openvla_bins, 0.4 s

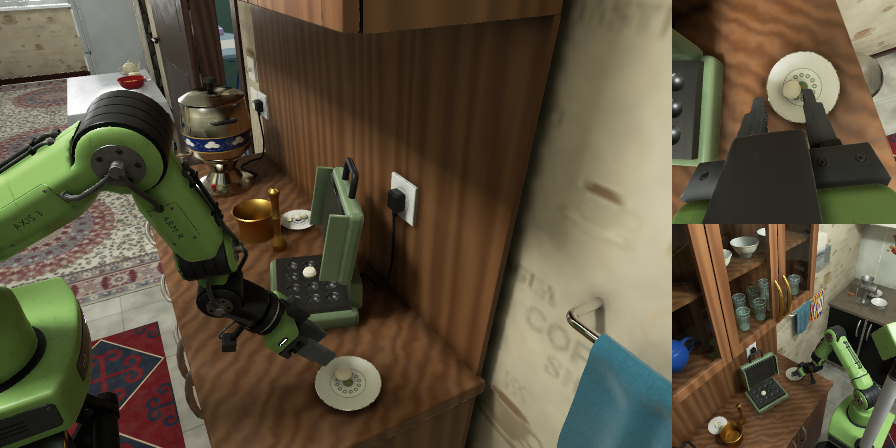R -26 212 789, 64 53 56, 31 49 -81, 43. Camera 682, -2 -85 -52

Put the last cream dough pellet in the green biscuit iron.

131 132 123 128 128 128 116
